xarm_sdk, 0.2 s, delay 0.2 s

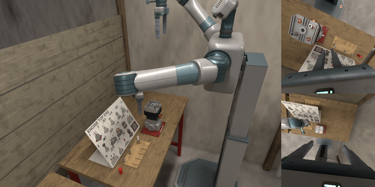R 438 -61 705, 0 0 -100, 0 -100 0, 128. L 506 205 250, 0 -1 -100, -52 85 -1, 25. Base. Camera 50 1110 977, 38 -78 -50, -91 -40 -6
right.set_servo_cartesian([438.3, -60.6, 705.0, -180.0, 0.1, 0.0])
right.set_gripper_position(850)
left.set_servo_cartesian([505.8, 205.1, 250.4, -179.7, -0.1, -148.5])
left.set_gripper_position(167)
base.move(0.0, 0.0, 0.0)

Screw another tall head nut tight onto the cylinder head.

right.set_servo_cartesian([438.3, -60.1, 705.0, -180.0, 0.1, 0.0])
left.set_servo_cartesian([514.7, 322.7, 219.7, -179.7, 0.0, -111.1])
